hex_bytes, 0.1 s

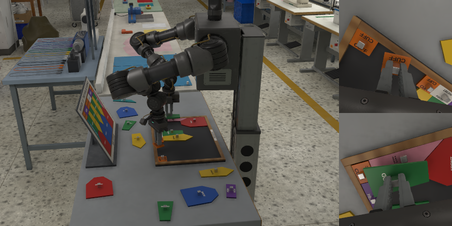R -18 889 1899, 0 100 0, 100 0 6, 12. L -69 887 1586, 0 100 0, -48 0 88, 12. Base. Camera 955, -1 42 91, 100 2 0

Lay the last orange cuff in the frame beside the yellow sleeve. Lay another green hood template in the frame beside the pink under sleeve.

7D78058717FF8047EAFFF7AE8A68257FD80792EFFF800800800
